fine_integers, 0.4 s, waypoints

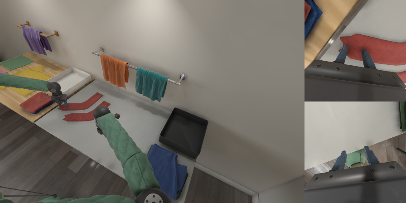R 624 -289 211, 0 0 -100, -18 -98 0, 55. L 755 333 22, 0 0 -100, 52 -85 0, 43. Base. Camera 288 -693 1011, 66 26 -70, 45 -89 9
62383,-28934,21145,-31291,2775,-19,5485,75459,33331,2234,30237,8519,13,4315,0,0,0

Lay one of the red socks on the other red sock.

62372,-28910,21141,-31296,2774,-16,5485,75470,33363,1412,30230,8484,2,4315,0,-3,-4
